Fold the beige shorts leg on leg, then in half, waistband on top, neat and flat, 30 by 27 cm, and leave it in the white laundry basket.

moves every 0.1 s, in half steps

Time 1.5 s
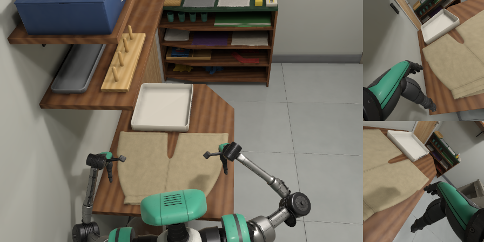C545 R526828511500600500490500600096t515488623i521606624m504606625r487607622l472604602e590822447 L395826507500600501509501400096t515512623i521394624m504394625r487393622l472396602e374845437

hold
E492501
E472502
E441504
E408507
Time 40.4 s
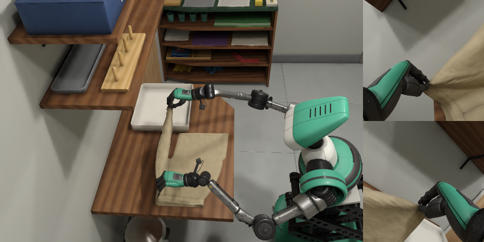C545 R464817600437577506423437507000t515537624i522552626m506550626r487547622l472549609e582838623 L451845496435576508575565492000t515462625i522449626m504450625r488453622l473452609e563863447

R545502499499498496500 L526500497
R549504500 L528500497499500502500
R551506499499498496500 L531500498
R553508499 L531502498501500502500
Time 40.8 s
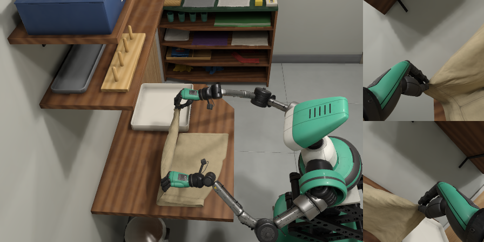C545 R474819599438579506422438507000t515537624i522552626m506550626r487547622l472549609e587840630 L457845496434575507575566491000t515462625i522449626m504450625r488453622l473452609e566866443

R553508499499498496500 L531504498501500502500
R555514498499498496500 L531506498501500502500
R557516498499496496500 L532506496
R557522498 L532508496501500502500
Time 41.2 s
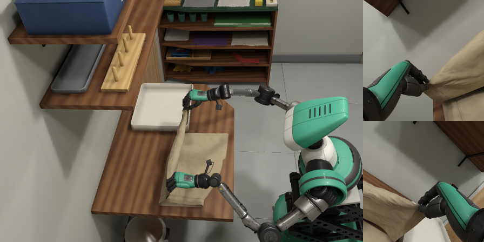C545 R485822599440580504420440506000t515537624i522552626m506550626r487547622l472549609e594842636 L463846495433574508574567492000t515462625i522449626m504450625r488453622l473452609e569869440

R555526498499498496500 L532512498
R553534497501498496500 L532516498501500504500
R553538497501496496500 L532520498
R553540497499496496500 L531524498499500502500e523514477
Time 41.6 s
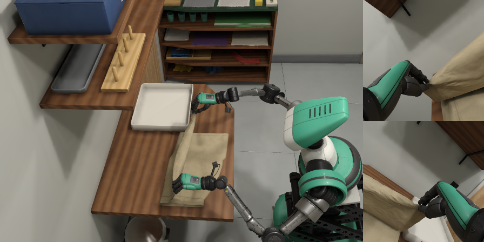C545 R496829598441581504419441504000t515537624i522552626m506550626r487547622l472549609e602845642 L469850495432573508572569492000t515462625i522449626m504450625r488453622l473452609e573873436

R551540497 L529522499499500502500e522510480
R547540498499498498500 L528522497
R543542499501496498500 L526522497501500502500
R541540498 L524522498
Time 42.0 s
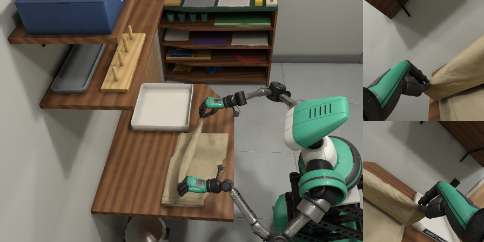C545 R505837597442582502418442503000t515537624i522552626m506550626r487547622l472549609e612847647 L475854495431572508571570492000t515462625i522449626m504450625r488453622l473452609e578875432

R539542498499498498500 L522522498
R537540499499498498500e538510513 L520522499
R535540499 L520522499501500502500
R531540498499498498500 L518522497
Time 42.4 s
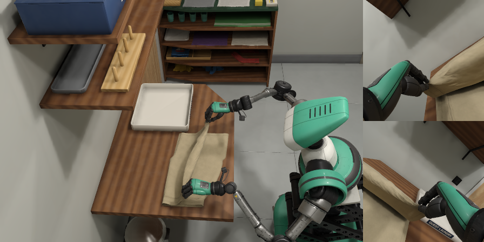C545 R512845597443582501418443502000t515537624i522552626m506550626r487547622l472549609e620848650 L479859494431572508571570492000t515462625i522449626m504450625r488453622l473452609e581878430

R529538499499498498500 L516520498
R526536497 L514518498
R522532498 L512518499
R518528499500498500500 L510516499
